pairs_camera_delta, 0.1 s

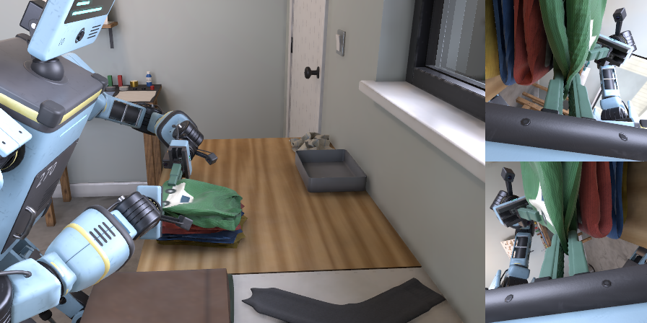R -195 112 1100, 3 4 100, -1 100 -4, 8. L -182 61 1231, -10 65 -75, -3 -76 -65, 8. Base. Camera 602, 0 -93 -36

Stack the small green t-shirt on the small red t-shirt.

R: position x=+0 y=+0 z=+0 rotation rx=-0.1 ry=+0.3 rz=+0.1 grip=+1 | L: position x=+0 y=+0 z=+0 rotation rx=+0.0 ry=+0.0 rz=+0.0 grip=-1 | base forward=+0 left=+0 turn_left=+0.0
